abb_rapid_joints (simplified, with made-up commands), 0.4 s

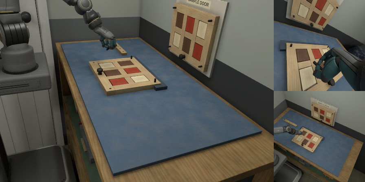R joints -107 8 -117 129 -27 24 68, 447 -89 112, 12 11 -99, 63 -78 -1, 0, tips 15 29 90, 16 45 92, 5 38 54. Torso joints 524. Base. Camera 147 -1075 482, 36 79 -49, 92 -39 6
MoveAbsJ [-106.9,8.4,-116.5,129.0,-26.7,24.4,68.3], v10, fine, tool0;
g_MoveTo 0.0;
Set_thumb [14.9,29.4,90.3];
Set_index [15.8,44.7,91.6];
Set_middle [5.4,37.6,54.0];
Set_torso [524.2];
Set_base [0.0,0.0,0.0];

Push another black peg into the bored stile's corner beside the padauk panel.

MoveAbsJ [-98.2,-11.6,-116.9,120.9,-32.0,14.7,55.0], v200, fine, tool0;
Set_thumb [15.6,33.4,88.3];
Set_index [16.7,40.9,89.0];
Set_middle [5.3,37.1,54.7];
Set_base [0.1,0.1,0.0];
